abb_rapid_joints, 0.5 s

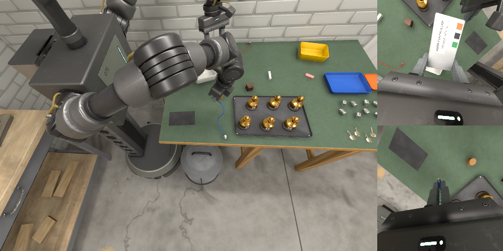R joints 122 -1 -131 84 -45 46 -145, 530 -31 147, -18 9 -98, 57 82 -3, 6. L joints 139 24 -124 106 -50 33 -63, 523 145 279, 13 -23 -97, -86 -50 0, 54. Torso joints 726. Base. Camera 474 -464 737, -9 44 -89, 100 5 -7
T_ROB_R: MoveAbsJ [122.0,-1.3,-131.0,84.3,-44.7,46.4,-144.7], vmax, fine, tool0;
T_ROB_R: g_MoveTo 6.3;
T_ROB_L: MoveAbsJ [139.1,24.3,-124.4,106.4,-49.7,33.5,-63.0], vmax, fine, tool0;
T_ROB_L: g_MoveTo 53.6;
Set_torso [725.8];
Set_base [0.0,0.0,0.0];

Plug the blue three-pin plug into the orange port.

T_ROB_R: MoveAbsJ [131.4,4.1,-119.3,88.6,-57.4,45.6,-109.7], vmax, fine, tool0;
T_ROB_R: g_MoveTo 0.0;
T_ROB_L: MoveAbsJ [139.1,24.0,-124.2,106.2,-49.6,33.5,-62.8], vmax, fine, tool0;
T_ROB_L: g_MoveTo 40.0;
Set_base [0.1,0.0,0.0];
